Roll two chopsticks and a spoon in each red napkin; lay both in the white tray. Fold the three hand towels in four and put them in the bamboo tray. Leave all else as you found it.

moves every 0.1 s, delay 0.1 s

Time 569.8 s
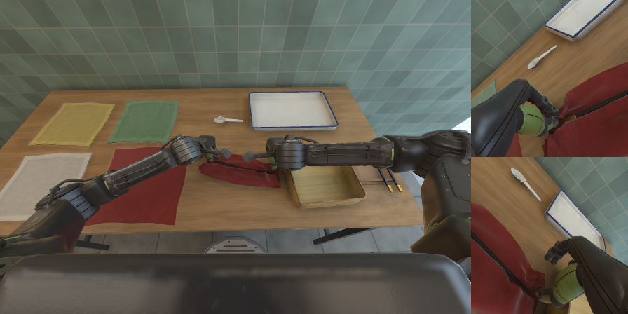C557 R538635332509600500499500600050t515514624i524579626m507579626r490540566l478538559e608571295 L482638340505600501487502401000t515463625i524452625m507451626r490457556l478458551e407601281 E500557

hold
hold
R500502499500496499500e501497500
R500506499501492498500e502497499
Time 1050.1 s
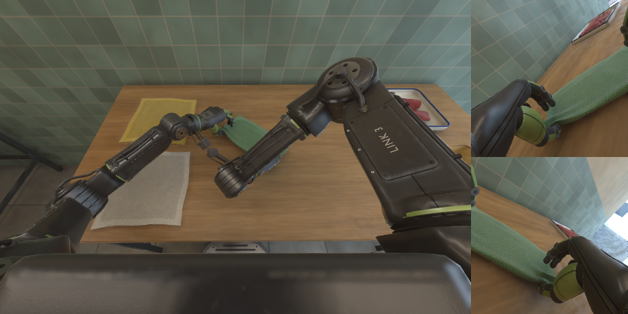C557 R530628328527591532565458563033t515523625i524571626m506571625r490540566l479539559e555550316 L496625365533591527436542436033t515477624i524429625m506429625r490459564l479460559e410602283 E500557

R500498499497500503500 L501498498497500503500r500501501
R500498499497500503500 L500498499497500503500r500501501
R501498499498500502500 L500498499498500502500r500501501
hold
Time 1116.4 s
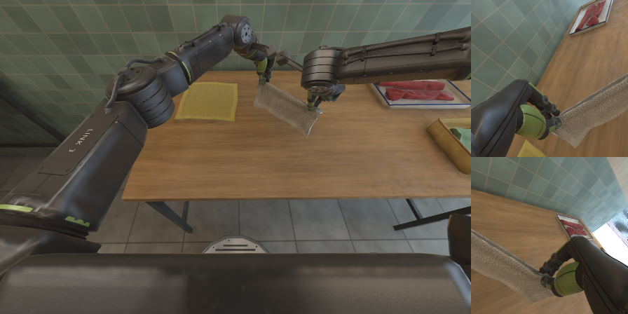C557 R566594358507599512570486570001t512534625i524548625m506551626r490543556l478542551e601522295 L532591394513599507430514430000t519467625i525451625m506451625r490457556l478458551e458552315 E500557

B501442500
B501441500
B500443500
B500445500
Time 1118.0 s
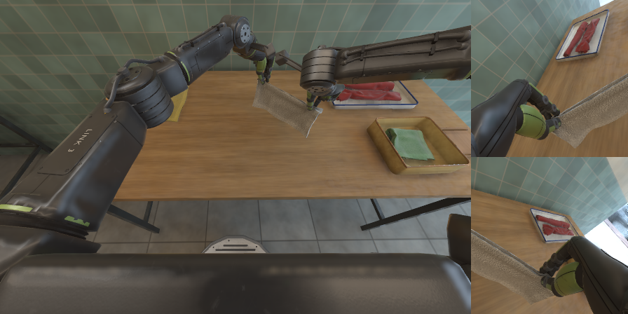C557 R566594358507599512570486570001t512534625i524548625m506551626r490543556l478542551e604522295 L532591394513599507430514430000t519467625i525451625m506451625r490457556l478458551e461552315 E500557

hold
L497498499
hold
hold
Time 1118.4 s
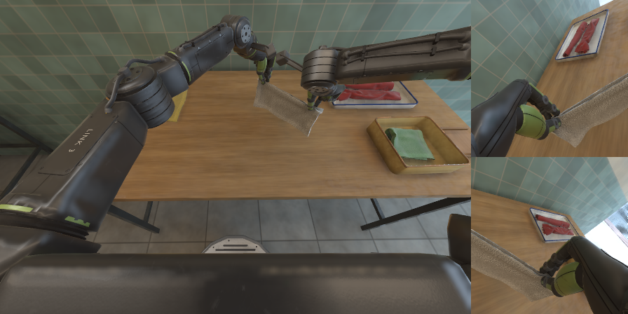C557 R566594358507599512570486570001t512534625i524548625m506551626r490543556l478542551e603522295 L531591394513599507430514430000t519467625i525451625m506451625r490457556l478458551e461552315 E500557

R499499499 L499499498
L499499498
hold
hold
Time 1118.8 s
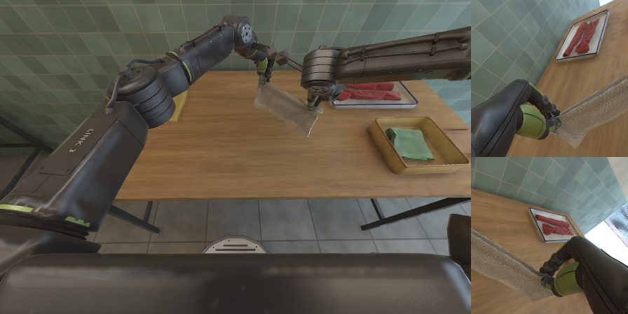C557 R566594358507599512570486570001t512534625i524548625m506551626r490543556l478542551e604522295 L532591394512599507430514430000t519467625i525451625m506451625r490457556l478458551e461552315 E500557

R499500498 L497500498
R499502498 L497503498
R499504498 L498504498
R499505499 L498505498
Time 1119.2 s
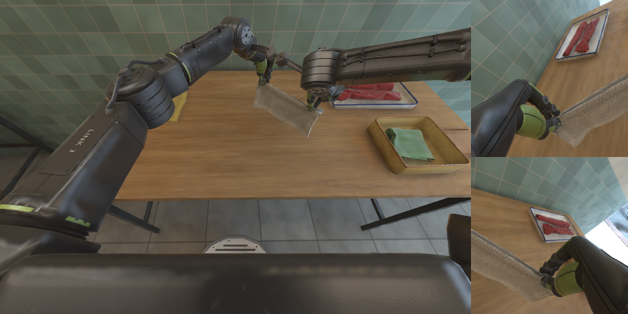C557 R566595358507599512570486570001t512534625i524548625m506551626r490543556l478542551e604522295 L532592394513599507430514430000t519467625i525451625m506451625r490457556l478458551e461552315 E500557

R499505499 L498505498
R498504498 L497505498
R498504498 L497504497
R498505498 L497504497
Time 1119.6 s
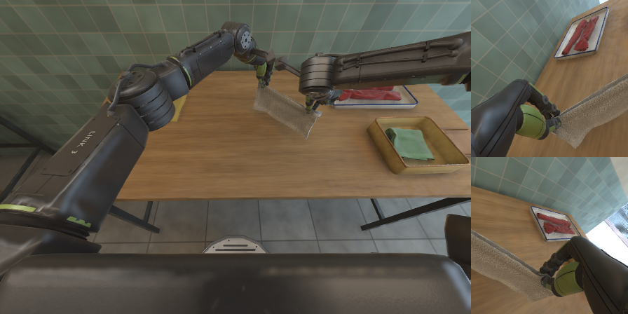C557 R566598358507599512570486570001t512534625i524548625m506551626r490543556l478542551e603523296 L532595394512599507430514430000t519467625i525451625m506451625r490457556l478458551e461554315 E500557

R498505498 L498504498
R498504498 L498504498
R499504498 L498504497
R498504498 L497504497
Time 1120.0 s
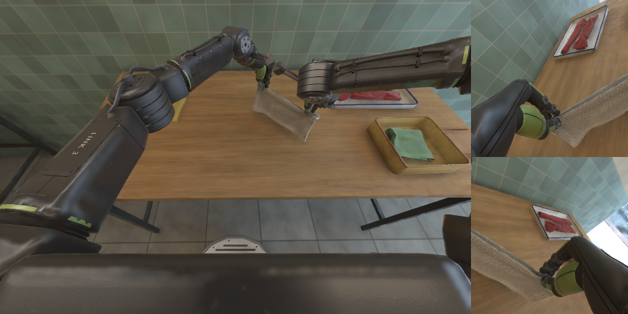C557 R565601358507599512570486570001t512534625i524548625m506551626r490543556l478542551e603525297 L531598394512599507430514430000t519467625i525451625m506451625r490457556l478458551e459556315 E500557

R498504498 L497504497
R498504497 L497504497
R498504497 L497504496
R498503498 L497504496
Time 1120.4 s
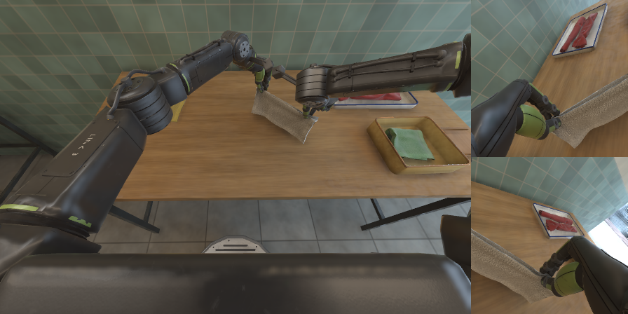C557 R565603357507599512570486570001t512534625i524548625m506551626r490543556l478542551e603526298 L531600393512599507430514430000t519467625i525451625m506451625r490457556l478458551e458557315 E500557

R498503498 L497504496
R497503497e501507502 L497503496
R497503496e501509502 L496502496
R497502495e500507502 L496501496
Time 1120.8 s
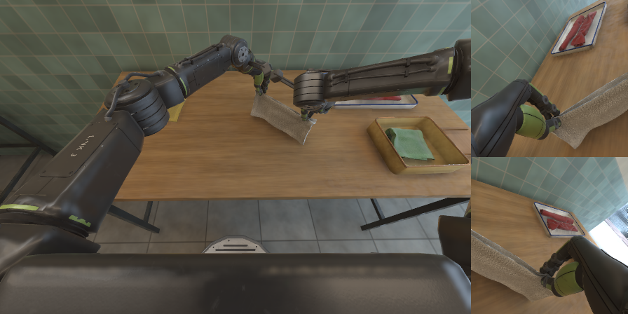C557 R564605356507599512570486570001t512534625i523548625m506551626r490543556l478542551e603528298 L530602392512599507430514430000t519467625i525451625m506451625r490457556l478458551e456558315 E500557

R496501495e499505502 L496501495501500499500
R495501495501500499500 L495501495
R495501495 L494501494
R496500495 L495500494
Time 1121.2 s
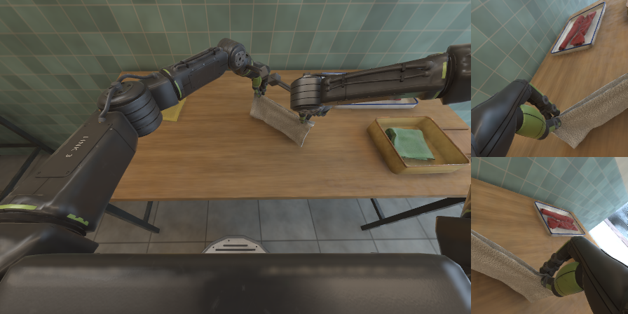C557 R563606355508599513570485570001t512534625i523548625m506551626r490543556l478542551e602530299 L528603391513599508430515430000t519467625i525451625m506451625r490457556l478458551e452559315 E500557

R496500495 L495500494
R495501495 L496500494
R495501495 L495500495501501499500
R495500495501500499500 L495500495
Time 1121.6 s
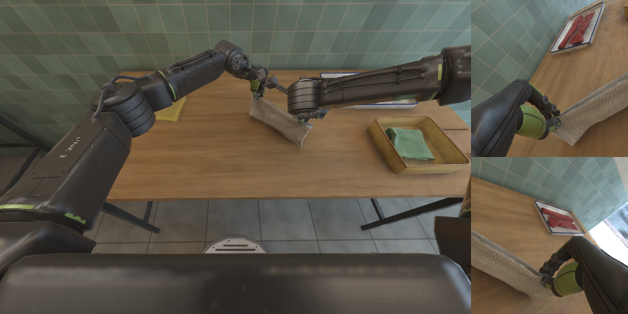C557 R561607353508599513570485570001t512534625i523548625m506551626r490543556l478542551e602530300 L527604389513599508430515430000t519467625i525451625m506451625r490457556l478458551e449560315 E500557

R495500495 L495500495
R495500495 L495500495
R495500495 L495500494e494498500
R496500495 L495500494501500499500
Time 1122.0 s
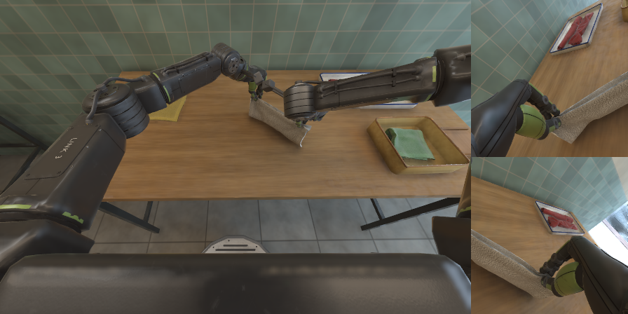C557 R559607352509599514570484570001t512534625i523548625m506551626r490543556l478542551e600531301 L525604387514599509430516430000t519467625i525451625m506451625r490457556l478458551e445560315 E500557

R496500495501500500500 L495500494
R495501495501500499500 L495501495
R495501495 L495501495
R495501495 L496501494
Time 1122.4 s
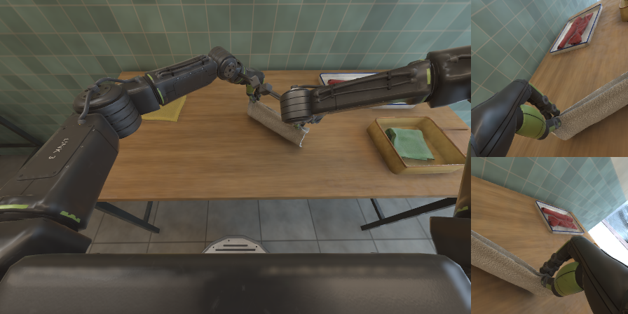C557 R558608350510598514570483570001t512534625i523548625m506551626r490543556l478542551e599531302 L523605386515598510430517430000t519467625i525451625m506451625r490457556l478458551e441560315 E500557

R495500495501500500500 L496500495501500499500
R496500495 L495500495
R496500495501500499500 L495501494
R495501495 L496501495
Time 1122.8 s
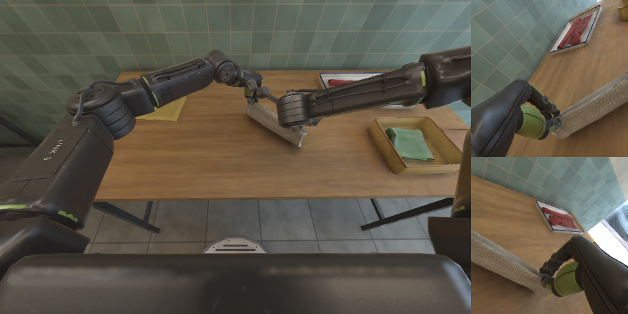C557 R556609348510598515570482569001t512534625i523548625m506551626r490543556l478542551e598532303 L522606384515598510430518431000t519467625i525451625m506451625r490457556l478458551e438561315 E500557

R495502495 L496501495501500499500
R496501495501500499500 L496501495
R496501495 L495501495501500499500
R496501495501500499500 L495500495
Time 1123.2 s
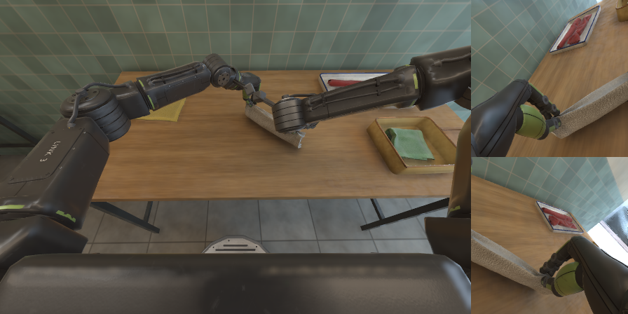C557 R554610346512598516569480569001t512534625i523548625m506551626r490543556l478542551e596533304 L520607382517598512431520431000t519467625i525451625m506451625r490457556l478458551e434562314 E500557

R495501495 L496501494501500499500
R495501495501500499500 L496501495
R496501496 L495501495
R496501496501500499500 L496501495501500499500
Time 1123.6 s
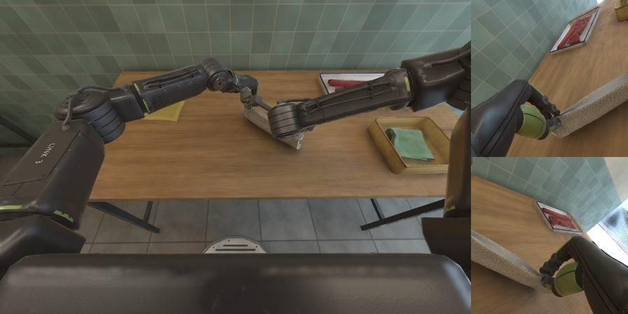C557 R553611345513598517569479569001t512534625i523548625m506551626r490543556l478542551e594533305 L518608381517598512431521431000t519467625i525451625m506451625r490457556l478458551e431563313 E500557

R496501495 L496501495
R496502495501500499500 L496501495501500499500
R496502495 L496501495501501499500
R495502495501500499500 L496502495501501499500e494500498
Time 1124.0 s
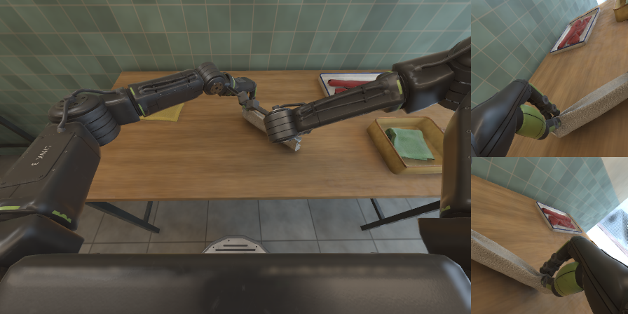C557 R551612343514597519569477569001t512534625i523548625m506551626r490543556l478542551e592534306 L517609379519597514431523431000t519467625i525451625m506451625r490457556l478458551e429564312 E500557

R495501496 L496502495501500499500
R496501496501500499500e493499503 L496501495
R496501495 L496502495501500499500
R496502495501500499500 L496502495
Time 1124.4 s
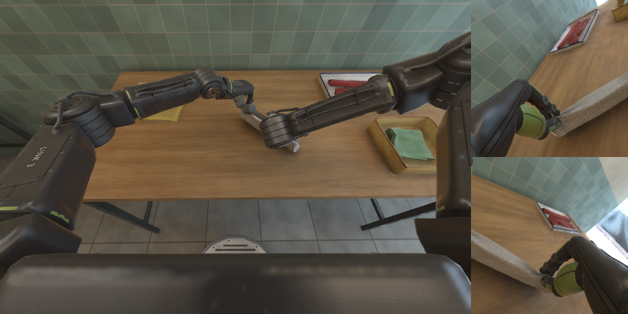C557 R550613342515597520568475569001t512534625i523548625m506551626r490543556l478542551e590535308 L515610378520597515431525432000t519467625i525451625m506451625r490457556l478458551e426564311 E500557

R496502495 L496502495501500499500
R496502496501500499500 L497502495
R496502496 L497502495501500499500
R497502495501500499500 L496501495501500499500
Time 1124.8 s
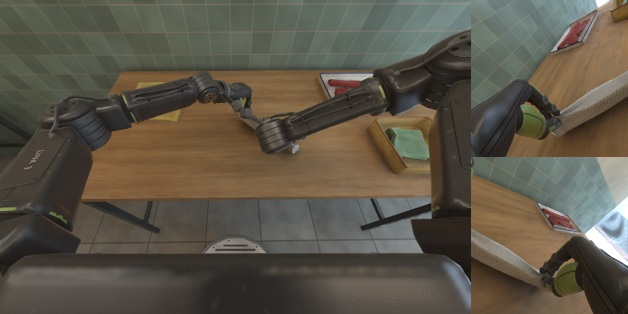C557 R548614340516596521568474568001t512534625i523548625m506551626r490543556l478542551e587536309 L514612376521596516432526432000t519466625i525451625m506451625r490457556l478458551e423566310 E500557

R497502495502500499500 L496502495501500499500
R496502496 L497502495501500499500
R496503496501500499500 L497503495501500499500
R497503496 L496502495501500499500
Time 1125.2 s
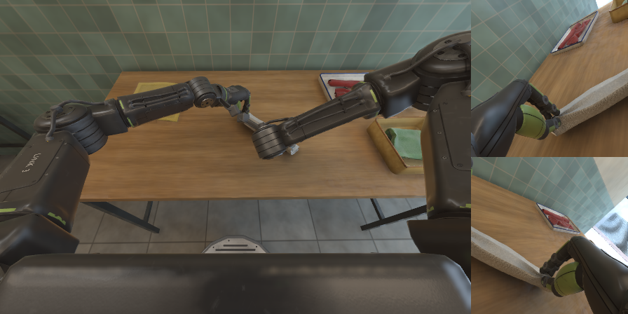C557 R546616339518596523568471568001t512534625i523548625m506551626r490543556l478542551e584538310 L512614375523596518432529432000t519466625i525451625m506451625r490457556l478458551e420568309 E500557

R497502495501500499500 L496502496501500499500
R496502495 L497502496501500499500
R496503496501500499500 L497503495501500499500
R497503496501500499500 L497503495501500499500
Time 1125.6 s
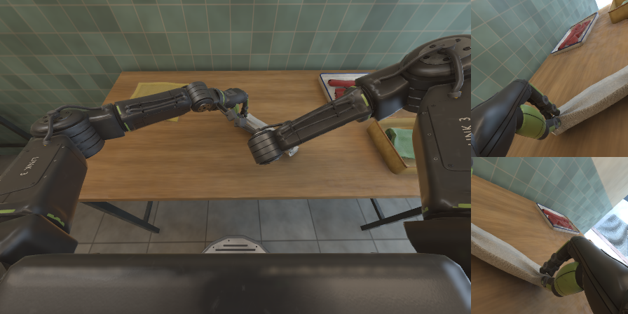C557 R545617337519595524568470567001t512534625i523548625m506551626r490543556l478542551e583539311 L511615373524595519433530432000t519466625i525451625m506451625r490457556l478458551e418569307 E500557

R497503496501500499500 L497502496501501499500
R497502496502500499500 L497502496501501499500
R497502496 L497503495501500499500
R497503495501500499500 L497503495501500499500
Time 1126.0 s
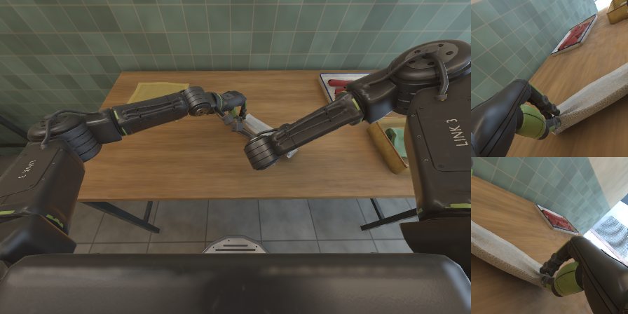C557 R544619336521594526567467567001t512534625i523548625m506551626r490543556l478542551e580542312 L510616372526595520433532433000t519466625i525451625m506451625r490457556l478458551e416571306 E500557

R497503496501500499500 L497503496502500499500
R497503496501500499500 L497503496
R497502496501500499500 L497503495501500499500
R497503496501500499500 L497502496501500499500e497501498
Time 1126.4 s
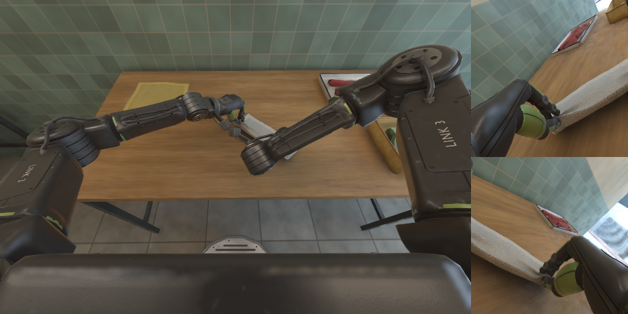C557 R543621335522594527566465566000t512534625i524548625m506551626r490543556l478542551e577544313 L508618370527594522434535434000t519466625i525451625m506451625r490457556l478458551e414574304 E500557

R497503496501500499500 L497503496501500499500e497501498
R497503496502500499500 L497503496501500499500
R497503496 L498503495501500499500
R497503496501500499500 L498502496501500499500
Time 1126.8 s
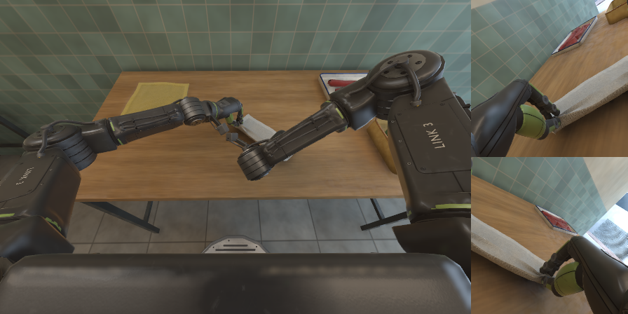C557 R541622334523593529566463566000t512534625i524548625m506552626r490543556l478542551e575546314 L507620369528593523434537434000t519466625i525451625m506451625r490457556l478458551e413575303 E500557

R497503496501500499500e492501502 L497503496501500499500
R498503496501500499500 L497504496502500499500
R498504497501500499500 L497503496502500499500
R497504496501500499500 L498504495501500499500
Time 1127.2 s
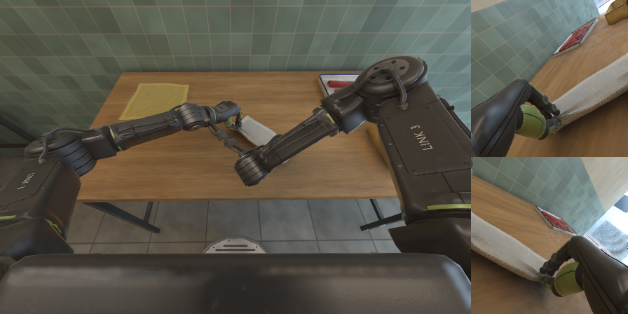C557 R540626332525592530565461565000t512534625i524548625m506552626r490543556l478542551e571549315 L506624368530592525435539435000t519466625i525451625m506451625r490457556l478458551e411579300 E500557

R497503496501500499500 L498502496501500499500
R498503496501500499500 L498503496501500499500
R498503497502500499500 L498504496501500499500
R497504497502500499500 L498504496501500499500
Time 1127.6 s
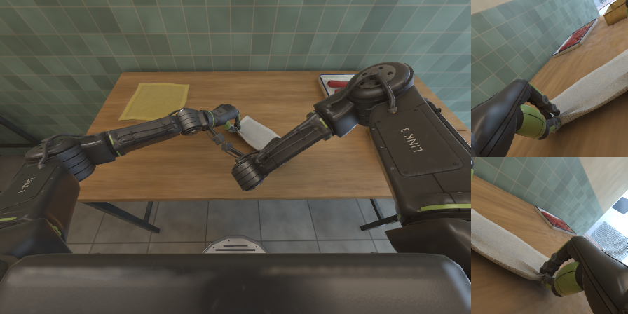C557 R539627331526591531565459565000t512534625i524548625m506552626r490543556l478542551e569551315 L505625367531591526436541435000t519466625i525451625m506451625r490457556l478458551e410581298 E500557

R497504496501500499500 L497504496501500499500
R498504496501500499500 L497503497502500499500
R498503497501500499500 L498503497
R499502497501500499500 L499503497501500499500
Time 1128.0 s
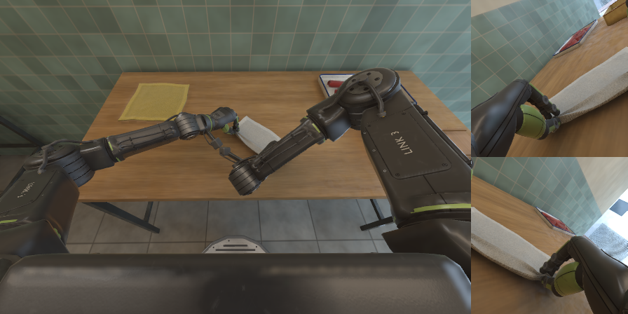C557 R538629330528590533564457564000t512534625i524548625m506552626r490543556l478542551e567554315 L504627366533590528436543436000t519466625i525451625m506451625r490457556l478458551e408583296 E500557

R500501498
L500500498
hold
hold
R500499499
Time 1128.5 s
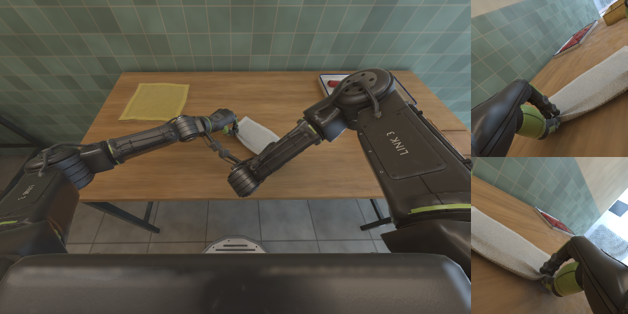C557 R538630330529590533564456564000t512534625i524548625m506552626r490543556l478542551e565554315 L503628366534590529437544436000t519466625i525451625m506451625r490457556l478458551e408585295 E500557

hold
L501499499
L502499499
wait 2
R501499499499500501500e499491501 L501498500499500501500
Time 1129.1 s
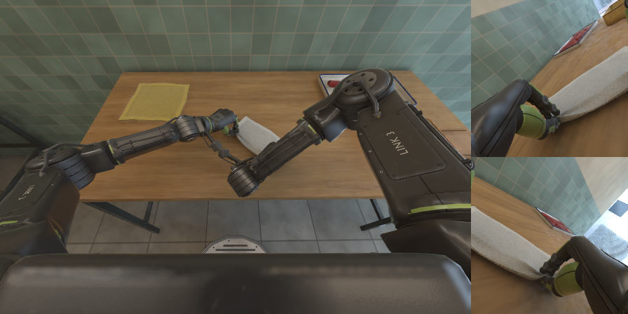C557 R538630330529590533564456564000t512534625i524548625m506552626r490543556l478542551e565554315 L504628366534590529437544436000t519466625i525451625m506451625r490457556l478458551e408585295 E500557

R502499498498500502500t504516495i499496498m500495496r500500501l500499501 L501498500498500502500t498484495i497505498m500503497r500501502l501501501
R502498499498500503500t503502498i501512502m500507498r500499504l501499504 L501498500497500503500t497498498i499492500m500490499r500503503l501502503
R501498499498500503500t503490499i501520501m500517499r500498508l501498507 L500498500497500503500t496510499i500482500m500480500r500502508l501503506
R501498499497500503500t503487500i500520501m500518500r500499505l500499504 L500497499497500503500t497513500i501481499m500480500r500501505l500501504
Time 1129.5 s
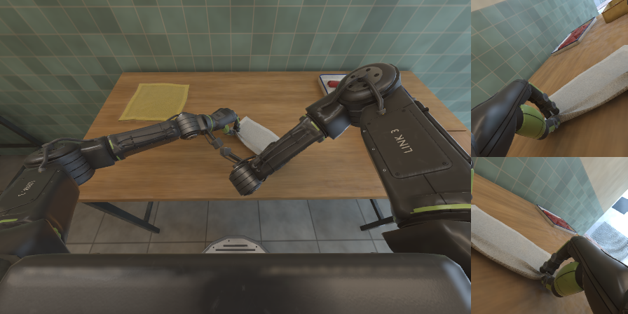C557 R538630330526592531565460565005t513535624i524553626m506556625r490542559l478541553e565552315 L504628366531592526435540435005t517465624i524445626m506445624r490459558l479460553e409583297 E500557

R501498498497500503500t501488501i499517499 L500497498497500503500t498512500i499485499l500500503
R500498498497500502500i499508498r500500502l500500502 L500497499498501503500t500505500i499494499m500495500r500500502l500500502
R500498499497500502500t500499500i500502499m500501500 L500498499498501503500i499499500
R500498499498500503500r500500502 L500498499497500503500r500500502l500500502
